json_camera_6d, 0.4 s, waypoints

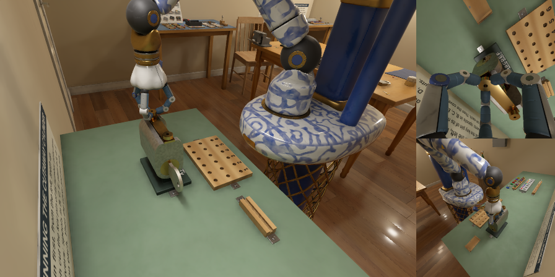R -158 -67 667, -6 81 58, 81 38 -45, 20, tips 0 -18 131, 16 8 132, -15 9 132. Base. Camera 514, 7 -81 -58
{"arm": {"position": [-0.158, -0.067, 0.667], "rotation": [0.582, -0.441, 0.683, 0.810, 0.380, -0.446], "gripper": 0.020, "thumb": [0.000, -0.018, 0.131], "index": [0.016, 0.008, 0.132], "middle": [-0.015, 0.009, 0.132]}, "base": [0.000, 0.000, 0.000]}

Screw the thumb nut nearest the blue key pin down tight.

{"arm": {"position": [-0.158, -0.067, 0.667], "rotation": [0.997, 0.073, 0.002, -0.041, 0.578, -0.815], "gripper": 0.005, "thumb": [0.000, -0.013, 0.129], "index": [0.007, 0.004, 0.126], "middle": [-0.007, 0.004, 0.126]}, "base": [0.000, 0.000, 0.000]}
